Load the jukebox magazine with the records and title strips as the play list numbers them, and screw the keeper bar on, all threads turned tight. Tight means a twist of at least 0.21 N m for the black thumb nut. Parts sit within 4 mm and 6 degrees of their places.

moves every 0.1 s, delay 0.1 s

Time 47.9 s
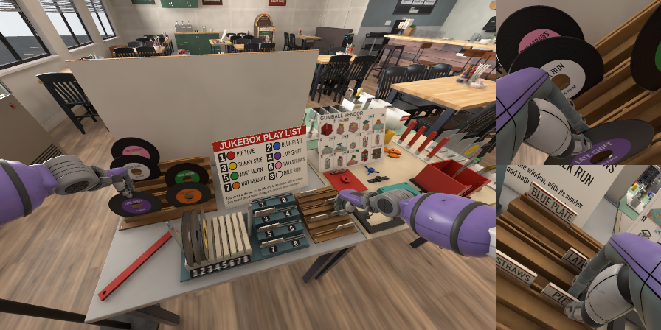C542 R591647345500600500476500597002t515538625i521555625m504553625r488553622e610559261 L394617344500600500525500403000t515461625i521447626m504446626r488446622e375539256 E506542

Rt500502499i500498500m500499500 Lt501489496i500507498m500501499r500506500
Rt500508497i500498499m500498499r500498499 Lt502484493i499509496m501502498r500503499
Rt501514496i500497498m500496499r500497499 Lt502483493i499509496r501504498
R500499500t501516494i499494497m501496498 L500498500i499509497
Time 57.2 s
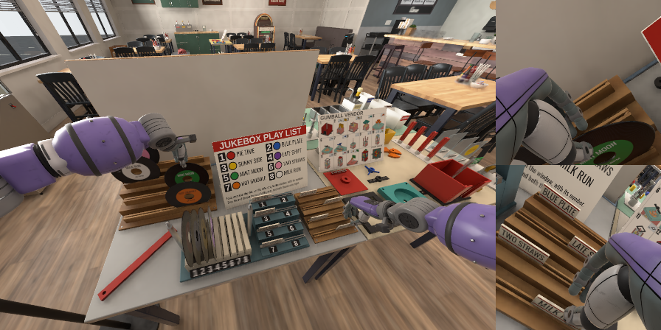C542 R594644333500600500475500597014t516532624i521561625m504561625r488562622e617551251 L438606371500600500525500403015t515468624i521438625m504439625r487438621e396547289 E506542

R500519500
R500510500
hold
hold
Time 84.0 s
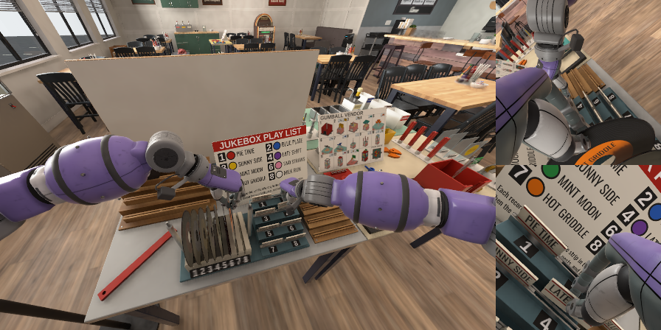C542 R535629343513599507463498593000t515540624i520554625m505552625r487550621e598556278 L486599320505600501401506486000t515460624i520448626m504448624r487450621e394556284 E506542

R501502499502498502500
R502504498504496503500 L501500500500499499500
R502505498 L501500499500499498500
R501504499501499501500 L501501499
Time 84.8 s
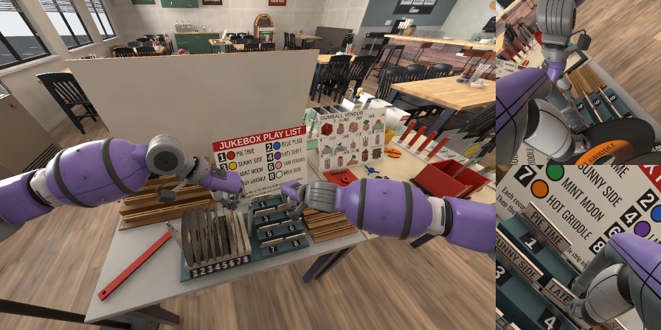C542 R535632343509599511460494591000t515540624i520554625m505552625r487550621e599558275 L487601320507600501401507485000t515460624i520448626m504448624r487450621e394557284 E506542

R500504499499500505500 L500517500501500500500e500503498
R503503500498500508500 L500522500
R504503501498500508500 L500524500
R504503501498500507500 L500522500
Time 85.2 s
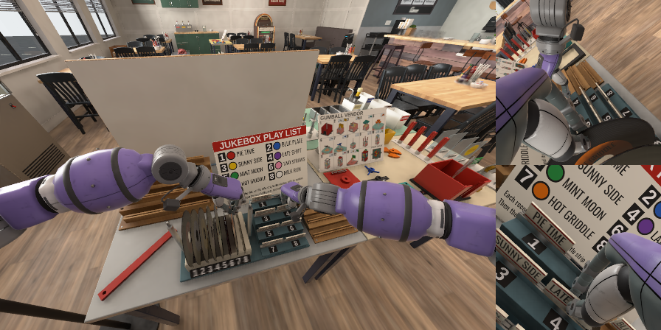C542 R535633343503600509460493592000t515540624i520554625m505553625r487550621e600559274 L487608320507600502401507485000t515460624i520448626m504448624r487450621e394559283 E506542

R503501501499500505500 L500517500
L500511500t500487495m500503498r500501500
L500505500
hold
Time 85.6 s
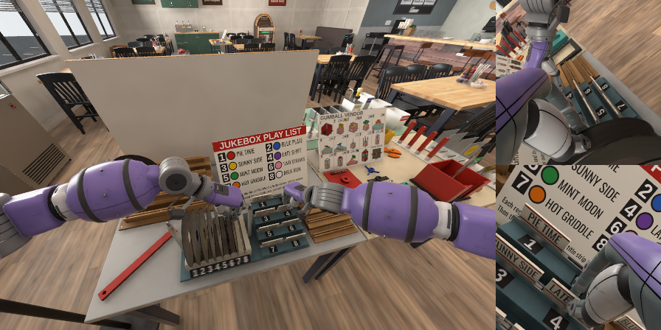C542 R536634343496600508461491592000t515540624i520554625m505553625r487550621e601559273 L487616320507600502401507485000t515461624i520448626m504448624r487449622e395562282 E506542

L500500500
hold
hold
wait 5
Rt499511497 Lt501488496i500508497m500502499r500502499
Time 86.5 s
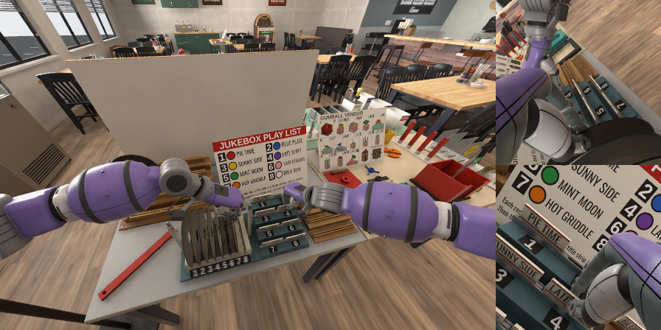C542 R536634343496600508461491592000t515540624i520554625m505553625r487550621e601559273 L487616320507600502401507485000t515461624i520448626m504448623r487450622e395562282 E506542

Rt500505499i500496499m500499500r500499500 Lt500494499i500504499m500501500r500501500
Rt500500499i500501500m500501500r500501500 Lt500501500i499500500m500499500r500499500
Rt500499499 Li499499500
Rt500499500i500502500m500502500r500502500 Lt500501500i500498500m500498500r500498500
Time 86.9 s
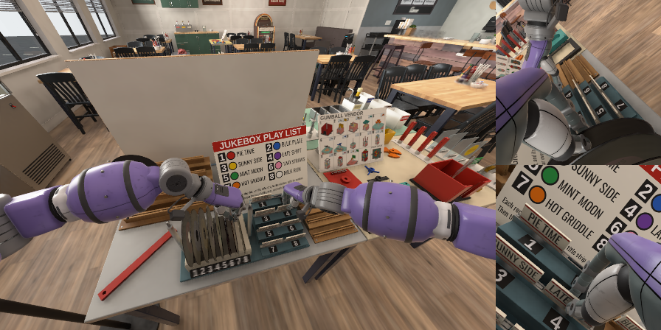C542 R536634343496600508461491592001t515539624i520555626m504553625r487551621e601559273 L487616320507600502401507485000t515462625i520447626m504448624r487449622e395562282 E506542

Rt500498500i500502500m500503500r500503500 Lt500502500i500497500m500497500r500497500
Rt500497500i500504500m500505500r500504500 Lt500504500i500496500m500496500r500495500
Rt500495500i500505500m500509501r500509500 Lt500505500i500492500m500494501r500492499
Rm500510501 Li501494499m500494501r500492500
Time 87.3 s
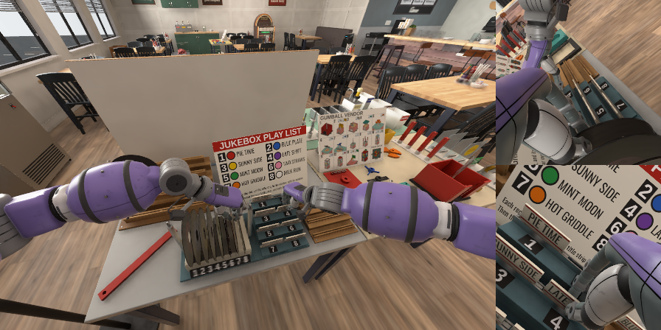C542 R536634343496600508461491592004t515536624i520557625m505555624r487554621e601559273 L487616320507600502401507485005t515464625i520444626m504445624r487446622e395562282 E506542

Ri501504500m499509502 Lm500496501
Ri501504500m499509502r500503501
Rm499509503
Ri501503501m499510503
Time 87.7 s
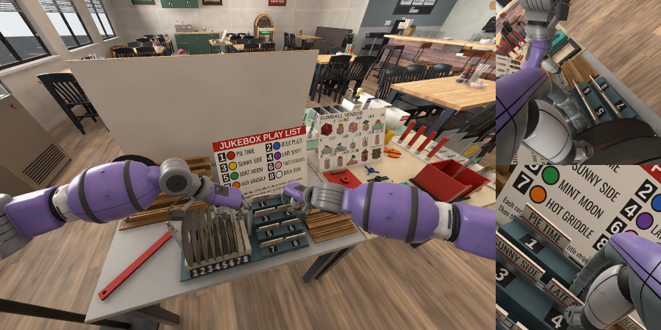C542 R536634342496600507461492592012t515533624i521560625m504558623r487560621e601559273 L487616320507600502401507485014t515467624i521438625m504439625r487438622e395562282 E506542

R499492502m499510504 L500492500t501501500m500499500
R500481503r500503501 L500481500
R505470506500501500500i499500500m500504502r500501500 L497466502t500501500
R512465509499502500500i499499500m501496499e508474502 L494453503
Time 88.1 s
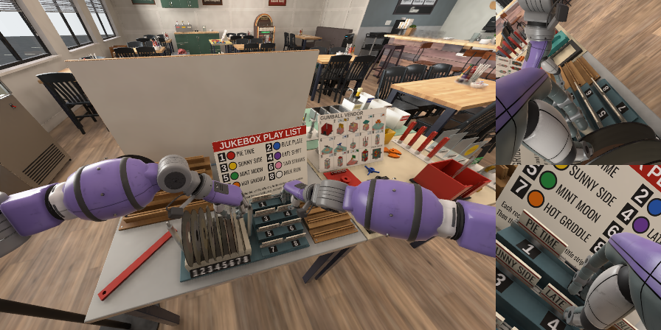C542 R536629343496600508461491592018t515532624i522563626m503568627r487563622e603555272 L487611320507600502401507485015t515468624i521438625m504438625r487438622e394559282 E506542

R524472518498504499500m501494499r500499500 L481456509499494499500
R535489528496506498500i500499500m500495499 L463473518497486498500
R542498534496507498500 L450486525496481497500
R542500535496507499500 L445494527496480497500e477482472
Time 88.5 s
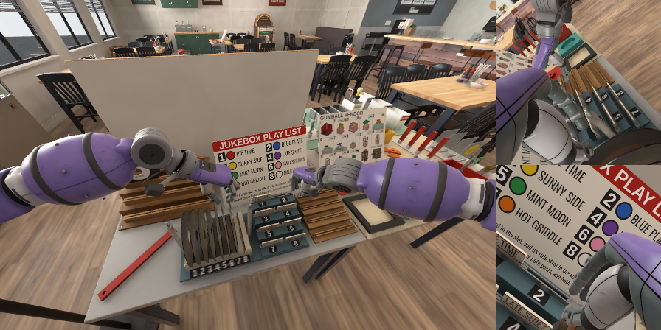C542 R547620352498600504467495594015t515532624i521562625m504562626r487562622e603547275 L476595325509600501404509472015t515469624i521438625m504438625r487438622e386551276 E506542

R537511530497506499500 L443497528497480497500e480482473
R527527521498505499500 L444497527497481497500
R517538511 L443498527497481498500
R506537505500501499500 L443497528497481498500
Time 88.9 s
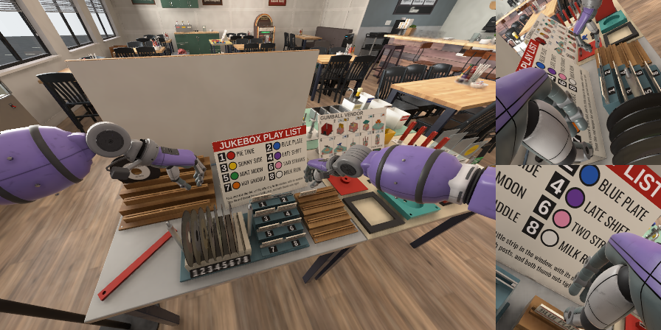C542 R562627363499600500475500597014t515532624i521562625m504562626r487562622e599550279 L452593337514599499417511445015t515469624i521438625m504438625r487438622e379545266 E506542

R501530501 L444497527497479497500
R499523499 L443497527497476497500
R500513500 L443497527496474497500
R499506500 L443497527496472497500
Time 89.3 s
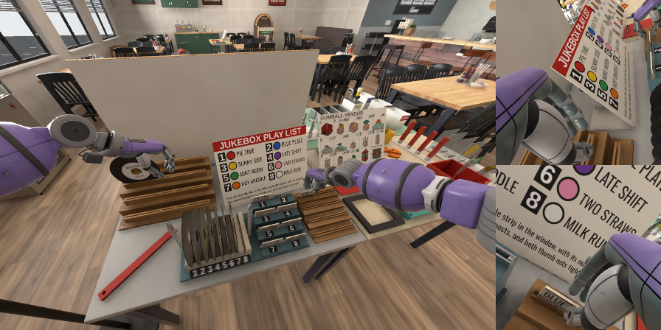C542 R562639363500600500475500597014t515532624i521562625m504562626r487562622e595556280 L428592348519598499440511421015t515469624i521438625m504438625r487438622e377542262 E506542

L443497528496471496500
L444497527496471496500
L444497527496471497500
L445497527496471497500e505499513
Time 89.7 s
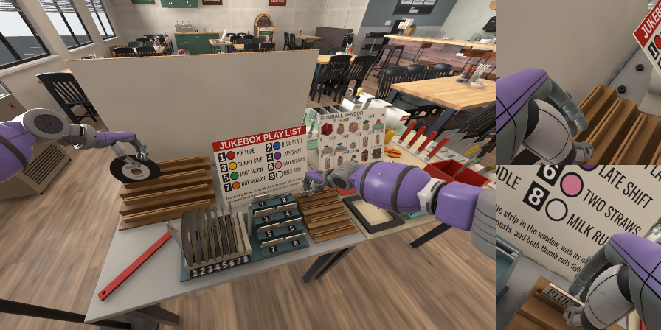C542 R562639364500600500475500597014t515532624i521562625m504562626r487562622e595556280 L403590360525597502479507403015t515469624i521438625m504438625r487438622e378542263 E506542

Re500497501 L449498525495471497500
L454499522496471497500
L466509517497479498500
L480521511499491500500
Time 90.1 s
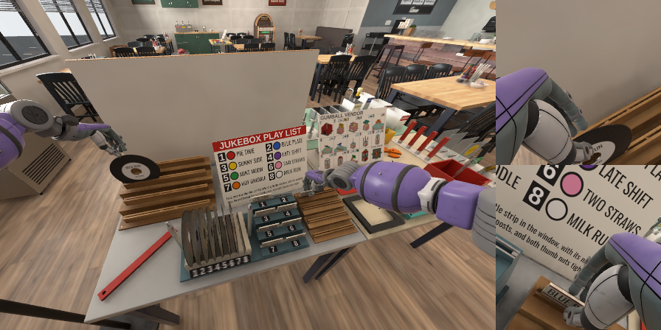C542 R562639364500600500475500597014t515532624i521562625m504562626r487562622e595555280 L382590370529596506521500402015t515469624i521438625m504438625r487438622e381543270 E506542

L490526506
L497523502
L501514500
L501506500
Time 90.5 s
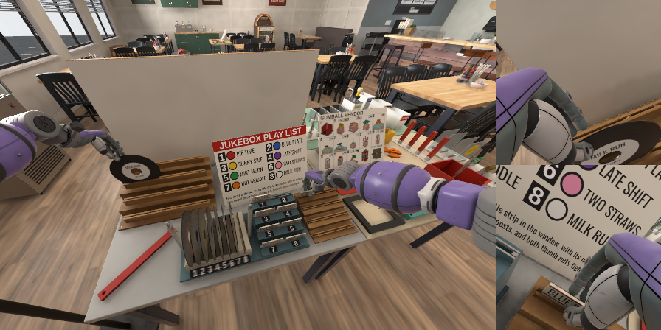C542 R562639364500600500475500597014t515532624i521562625m504562626r487562622e595555280 L378599372528596507525500403015t515469624i521438625m504438625r487438622e383547272 E506542

hold
L500500500
Ri500499500m500498500r500498500 Lt500498500r500501500
Rt500504501i500495500m500494500r500494500 Lt500494500i500504500m500504500r500505500
Ri500495500
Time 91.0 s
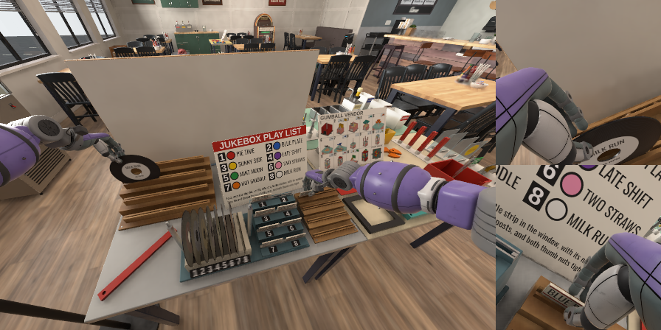C542 R562639364500600500475500597013t515532624i521561625m504561626r487561622e595555280 L378600373528596507524500403014t515468625i521438625m504438625r487439622e383547272 E506542

Rt500505500i500494500m500494500r500494500 Lt500495500i500504500m500504500r500505500
Rt500506500i500494500m500494500r500494500 Lt500495500i500504500m500504500r500505500
Rt500506500i500494500m500495500 Lt500495500i500504500m500504500r500506500
Rt500503499i500497499m500498499r500496499 Lt500495500i500505500m500505500
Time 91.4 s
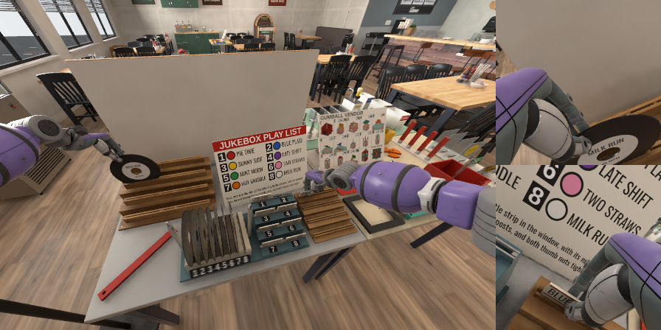C542 R562639364500600500475500597001t515538625i521554626m504553626r487553622e595555280 L378600373528596507524500403002t515461625i521444625m504444625r487445622e383547272 E506542

Rt500507497i500497498m501498498 Lt500499499i500505500m500505500r501501499
Rt501513494i499495497m501497497 Lt500495498i500501499m500500499r501503499
Rt502516494i499493497m500496498 Lt501488496i499503498m500500499
Rm500496498r501497499 Lt502483494i499505497m500501498r500502499
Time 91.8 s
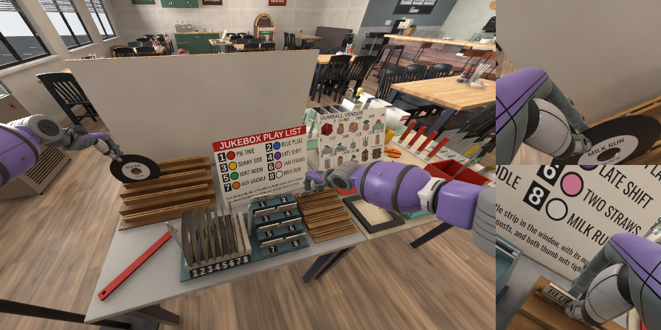C542 R562639363500600500475500597000t515538624i521552625m504553625r487552622e595555280 L378600373528596507524500403000t515461625i521447626m504447625r487447622e383547272 E506542

R500494500 L500492500t502484494i499507497m500503498r500503499
R500487500 L500481500
R501476500t501514495 L500468500
R500468499i500492497 L500458500r501504498
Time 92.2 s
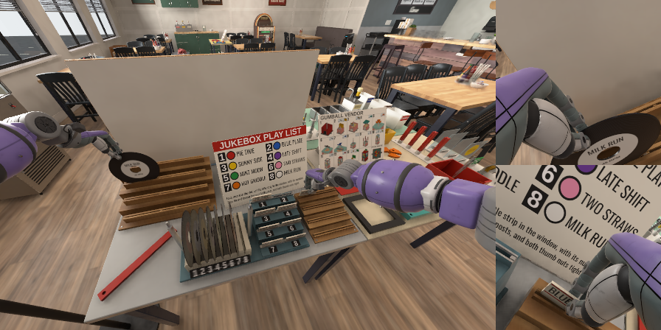C542 R562635363500600500475500597000t516540624i521553625m504552625r487551622e597552279 L378595372528596507524500403000t515459624i520446625m504446624r487447622e382544272 E506542

R499461500 L500448500t501486495
R498458500e509477497 L500442500
R485465495500498499500e505480499 L507443497500502500500i500509496r500501500
R467479489501496496500e499488503 L518449494500506499500
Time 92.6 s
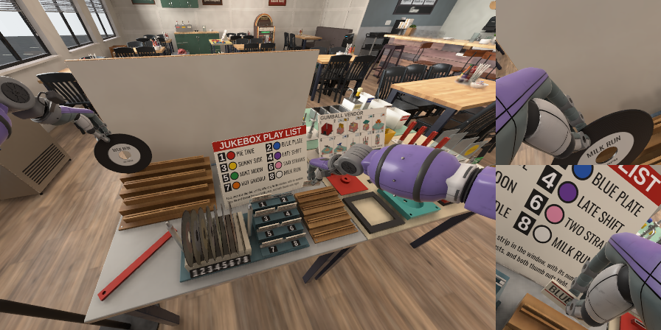C542 R562621364500600500476500597000t516539624i521553625m504552625r488550622e601546278 L378575373528596507525500403000t515458624i520445625m504446624r488449621e382539272 E506542

R455491486502495494500e493497508 L533466488500513499500
R452497486503495494500e488501511 L547486483501521499500
R452502486503494494500 L555497480501526499500
R454507485502494494500 L560499478501527499500
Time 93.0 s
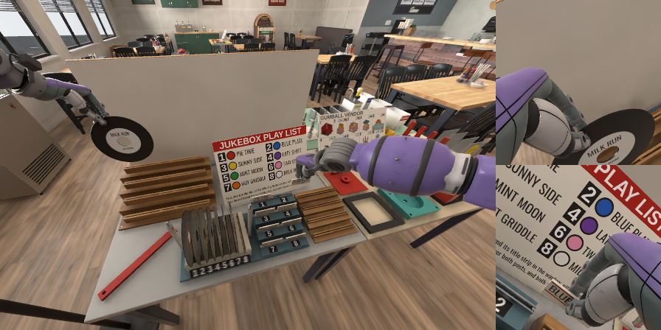C542 R546615358507600504469499595000t516539624i522553625m504552625r488550622e598543281 L391560368529596503507501400000t515458624i521445625m504446624r487449622e381536271 E506542

R468515489501496496500 L562501478501527499500
R486519496 L562501478501526498500e500500500
R498516499 L562500478501526498500
R500507500 L563500477501527498500
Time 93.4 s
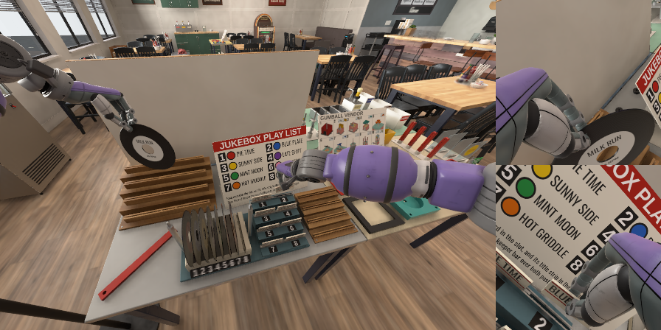C542 R533620354513599506464499593000t516539624i522553625m504552625r488550622e592548285 L417560358529595493469503405000t515458624i521445625m504446624r487449622e380537269 E506542

L563500477500527498500
L560501478500526499500
L561501478501526499500
L563500477501526498500
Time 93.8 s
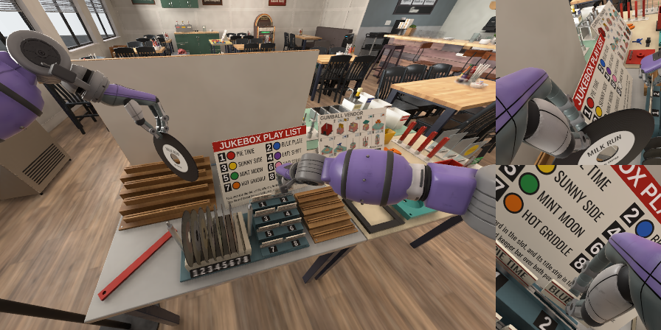C542 R532622354513599506464499593000t516539624i522553625m504552625r488550622e592549285 L446560346525595483431505427000t515458624i521445625m504446624r487449622e385540278 E506542

L563500477501526498500e522505528
L563500477501526499500e527504531
L560501478501527499500e532505533
L557504479501528499500e536507533
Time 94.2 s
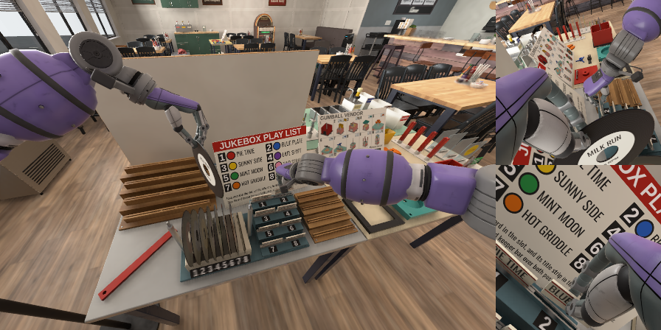C542 R532622354513599506464499593000t516539624i522553625m504552625r488550622e591549285 L472560336518595476409507459000t515458624i521445625m504446624r487449622e396542291 E506542

R500500500 L546517483501521499500
L532535488500511499500
L516548494500504499500
L505551498
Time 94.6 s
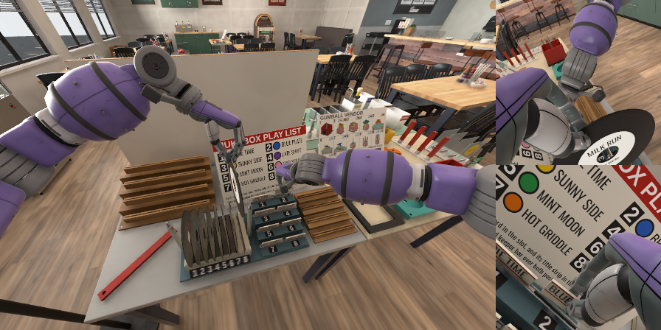C542 R532622354513599506464499593000t516539624i522553625m504552625r488550622e591549285 L489570330512595473402508484000t515458624i521445625m504446624r487449622e405549296 E506542

Ri499491496m500497499 L500550499
L499551500e498519492
L499544500e500514494
L500535500t500487495i500510497m501502500
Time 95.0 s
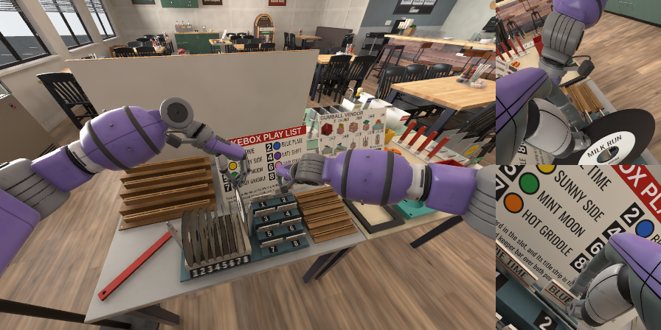C542 R532622354513599506464499593000t516539624i521553625m504552625r488550622e592549285 L490592330513595473402508484000t515458624i521445625m504446624r487449622e405557293 E506542

L500522500
hold
hold
hold
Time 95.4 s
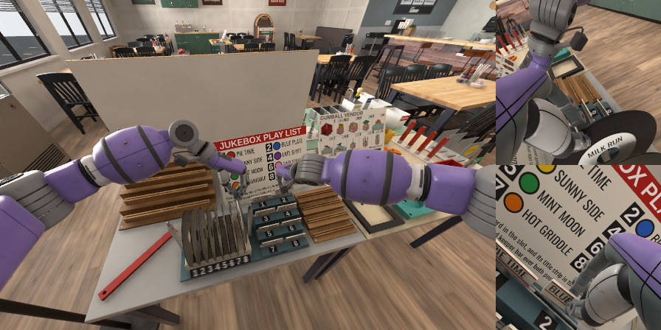C542 R532622354513599506464499593000t516539624i521553625m504552625r488550622e591549285 L490600330513595473402509484000t516458624i522446626m505446625r487448622e405560293 E506542

R501502499502501500500 L500500500500500501500
R501504498503501499500 L501501500499501502500
R501504498502501499500 L501501500499501502500
R500503499 L501501500499501502500
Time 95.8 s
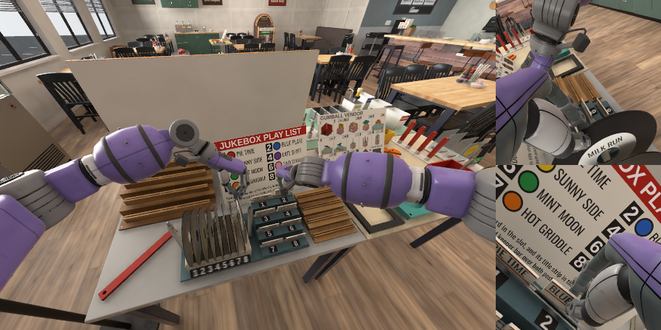C542 R533623354514599509465497593000t516539624i521553625m504552625r488550622e592550284 L490600330511595472401507485000t516458624i522446626m505446625r487448622e406560293 E506542

R499504499 L500503500
R498505499 L500506500
R497505500 L500510500
R497505500500500502500 L500512500
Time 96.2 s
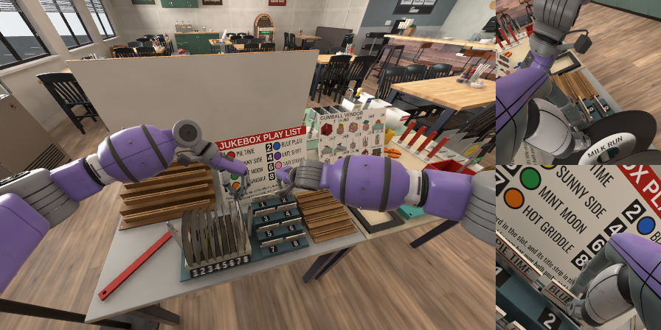C542 R532625354514599509465496594000t516539624i521553625m504552625r488550622e592551284 L490602330509595472401505485000t516458624i522446626m505446625r487448622e406560294 E506542

R500505500499500505500 L500518500
R503504500498500507500 L500522500
R504505500498500508500e506499496 L500523499
R504504501498500508500 L500522500
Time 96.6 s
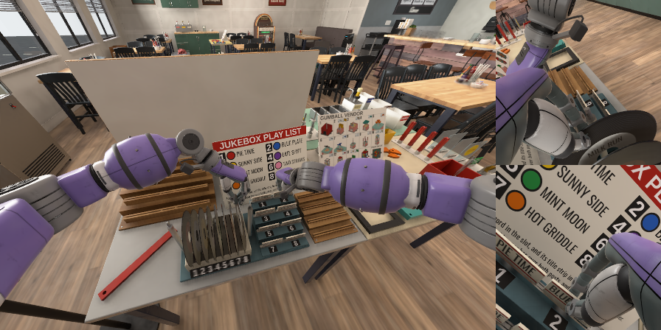C542 R532627354506600507465495594000t516539624i521553625m504552625r488550622e593552283 L490610330509595471401505485000t516458624i522446626m505446625r487448622e408564292 E506542

R503502501499500505500 L500517500
L500512500
hold
L500501500
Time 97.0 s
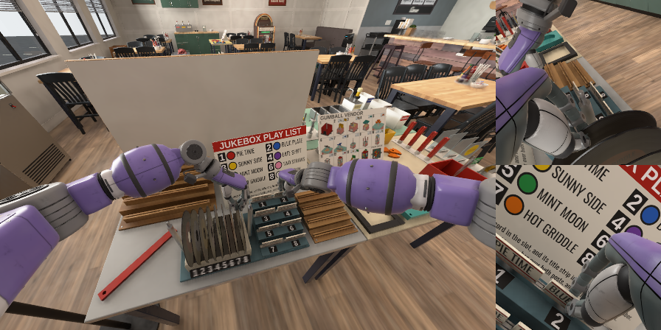C542 R533628354500600506466494594000t516539624i521553625m504552625r488550622e594552282 L490616329509595471401505485000t516458624i522446626m505446625r487448622e408567292 E506542

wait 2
Rt500507498i499496499m500499500 Lt500493498i499505498m500501500r500501500
Rt499500500i500499500m500499500r500499500 Lt501500500i500501500m500501500r500501500
Rt500499500i500501500m500501500r500501500 Lt500501500i500499500m500499500r500499500
Rt500499500i500502500m500502500r500502500 L500501500t500501500i500498500m500498500r500498500
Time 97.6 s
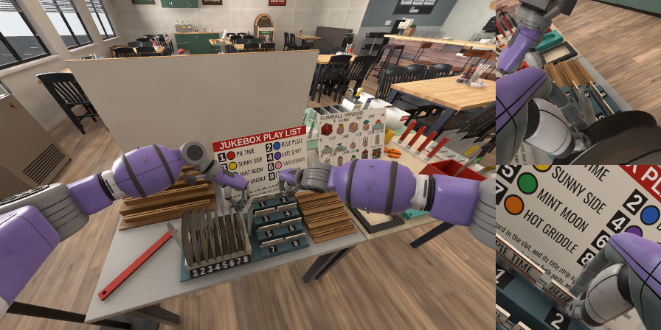C542 R533628354500600506465494594000t515538625i521554626m504552626r487550622e594552282 L490617330509595472401505485000t516460625i522445626m505446625r487448622e409567292 E506542

Rt500499500i500502500m500503500r500503500 Lt500501500i500497500m500497500r500497500
Rt500498500i500503500m500503500r500504500 Lt500502500i500497500m500497500r500497500
Rt500495500i500505500m500507500r500508500 Lt499507500i500494500m500493500r500492499
Ri500505500r500508500 Li500496500m500495500r500492500
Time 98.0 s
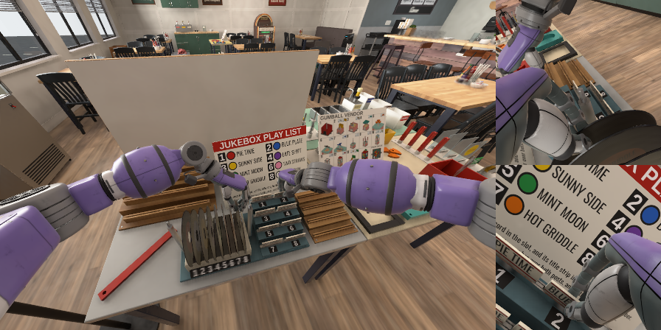C542 R533628354500600506465495594005t515536625i521557625m504556626r487554622e594552282 L490617330509595472401505485005t516462625i522442626m505443625r487445622e409567292 E506542

Rr500506500
Li499499500
Li499500500
Lt500502500
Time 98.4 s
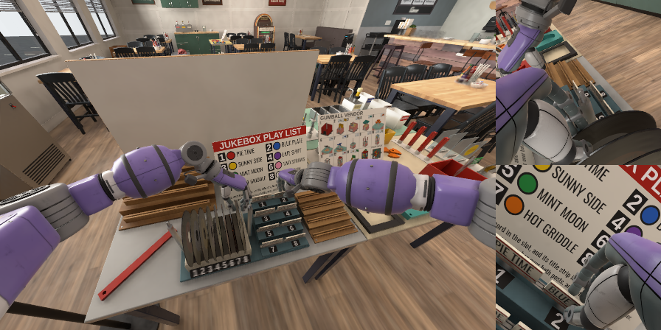C542 R533628354500600506465494594014t516532625i521561626m504561626r487562622e594552282 L490617330509595472401505485013t515467625i521438626m505439625r487438622e409567292 E506542

R500494500 L500494500
R500483500 L500484500
R506471495500498500500 L499472500e494486504
R516464486499493500500 L499463500e494482505
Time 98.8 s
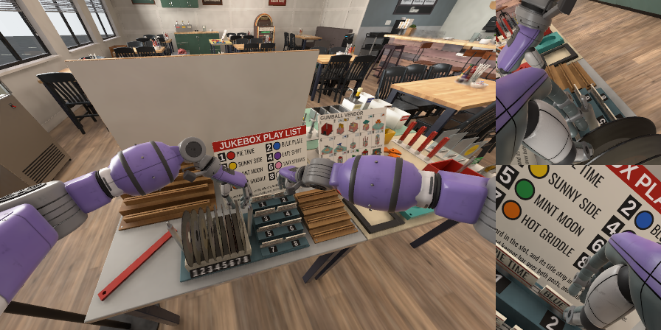C542 R534621353500600506464494593014t516532625i521561626m504561626r487562622e596549281 L490611329509595472401505485015t515469625i521438626m505439625r487438622e407564292 E506542

R529463476499487500500 L491462501503497502500e487480499
R539466468498483500500 L476470504508492504500e475480489
R546470462498480499500 L462481506512488506500e466480479
R546471461498479499500 L454490508514486507500
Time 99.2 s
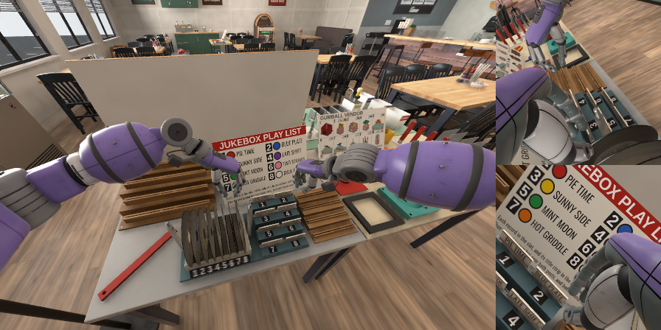C542 R549607340500600504444496583014t516532625i521561626m504561626r487562622e611535266 L481598332506598483403502475015t515469625i521438626m505439625r487438622e398555288 E506542

R547470462498479500500 L457495508513486507500t500499500
R548471461497479500500 L466499506510489505500m499500500
R546471462497479500500 L480499504507493503500
R545471463497479500500 L490499503
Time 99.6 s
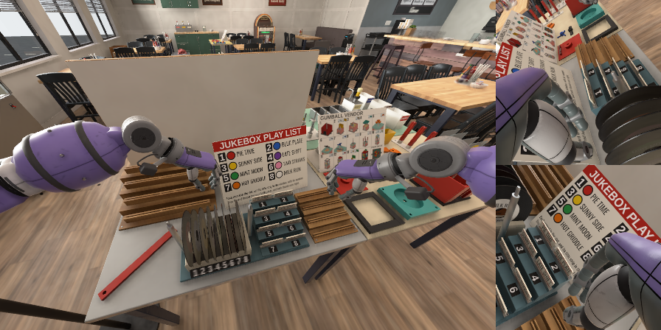C542 R569594324500600502422498562014t516532625i521561626m504561626r487562622e621532245 L466597335501600499409500460014t515468625i521438626m504439625r487438622e388550279 E506542

R539475468498482500500 L498500501
R529482477498487500500
R518489486498492500500
R508495494499496500500
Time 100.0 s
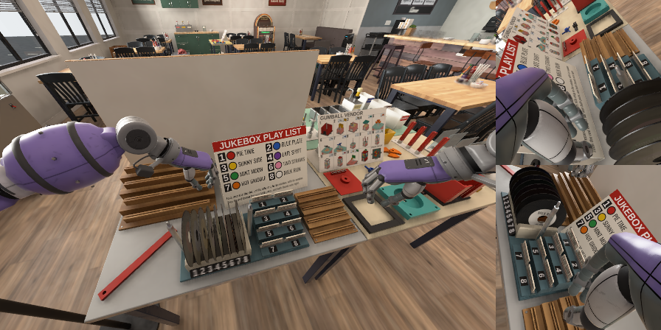C542 R581586313499600501411499545014t516532625i521561626m504561626r487562622e623532234 L465597335500600500409500459014t515468625i521438626m504439625r487438622e387550278 E506542

hold
hold
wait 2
B499499500
B491495501
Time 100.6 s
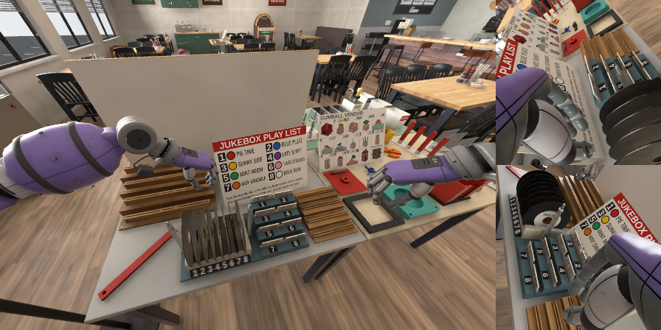C542 R582586313499600500410499544014t516532625i521561626m504561626r487562622e623532234 L465597335500600500409500459014t515468625i521438626m504439625r487438622e387550278 E506542

B478489502
B467483503
B466482503
B473486502
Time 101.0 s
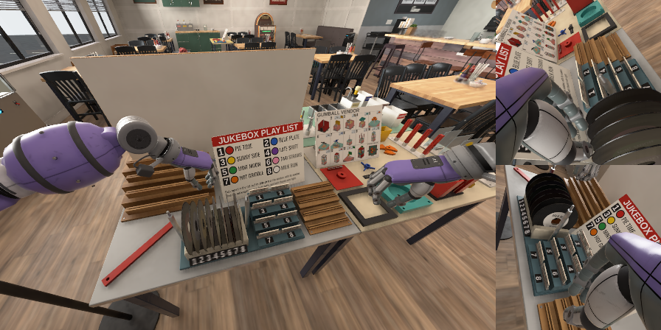C542 R582586313499600500410500544014t516532625i521561626m504561626r487562622e622532236 L465597335500600500409500459014t515468625i521438626m504439625r487438622e387550281 E506542

B488494501
hold
hold
hold
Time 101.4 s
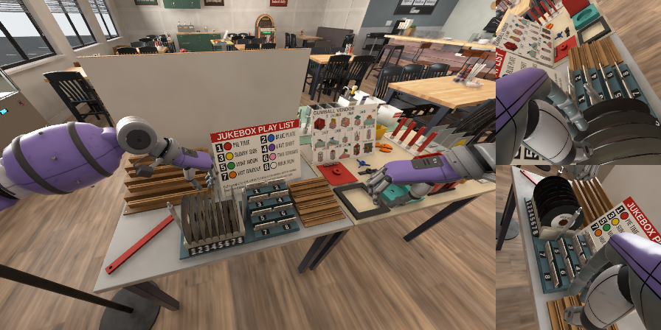C542 R582586313499600500410499544014t516532625i521561626m504561626r487562622e623532234 L465597335500600500409500459014t515468625i521438626m504439625r487438622e388550278 E506542

hold
hold
hold
hold
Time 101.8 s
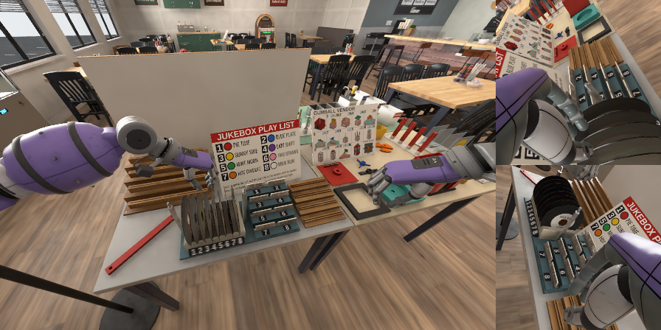C542 R582586313499600500410499544014t516532625i521561626m504561626r487562622e623532234 L465597335500600500409500459014t515468625i521438626m504439625r487438622e387550278 E506542

L491500499500492500500t500505500i500495500m500495500r500495500
L480500498500483500500t500511500i500490500m500489500r500490500
L468501497500473500500t500515500i500485500m500485500r501487500
L462502496500467500500i500489500r500490500
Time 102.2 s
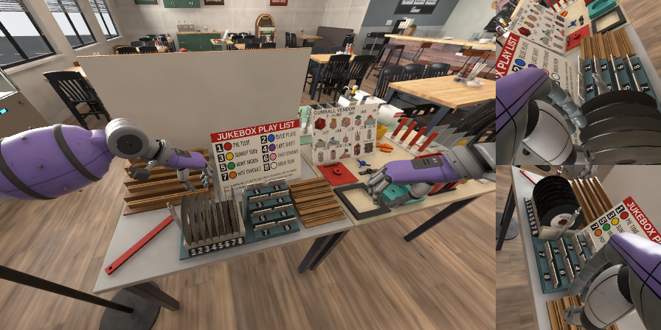C542 R582586313499600500410499544014t516532625i521561626m504561626r487562622e623532234 L458597335500600500421500439035t515478625i521428626m504428625r487428622e382548272 E506542

L458502496500464500500
L458502496500463500500
L458502495500462500500
L458502493500462500500
